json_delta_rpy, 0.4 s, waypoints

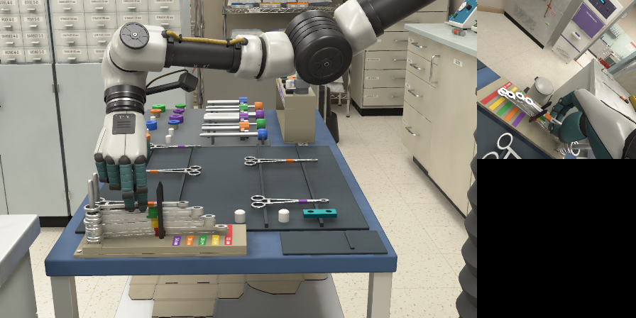R 526 -465 76, 0 0 -100, 59 81 0, 6, tips 16 36 125, 24 58 125, 6 58 124, -10 43 56, -22 42 51. Base. Camera 968 313 426, -61 -73 -31, -77 64 -1

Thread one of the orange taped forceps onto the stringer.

{"arm": {"position": {"x": 0.0, "y": 0.3, "z": -0.9}, "grip": 0.00, "thumb": {"thumb_x": 1.5, "thumb_y": 14.9, "thumb_z": -5.0}, "index": {"index_x": -1.1, "index_y": -6.0, "index_z": -2.1}, "middle": {"middle_x": -0.5, "middle_y": -7.9, "middle_z": -3.9}, "ring": {"ring_x": -0.1, "ring_y": 0.2, "ring_z": -0.4}, "little": {"little_x": 0.7, "little_y": -0.9, "little_z": 0.7}}}
